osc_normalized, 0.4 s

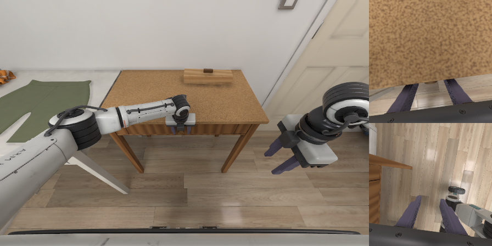R 325 -295 883, 0 0 -100, -100 0 0, 50. L 565 17 726, 25 0 -97, 1 -100 0, 65. Base. Head 0 50. Camera 147 0 1300, 64 0 -77, 0 -100 0

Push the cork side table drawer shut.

[0.000, 0.000, 0.000, 0.000, 0.000, 0.000, 0.13, -0.120, -0.003, 0.215, 0.000, -0.017, -0.001, -0.18, 0.000, 0.000, 0.000, 0.000, 0.000]
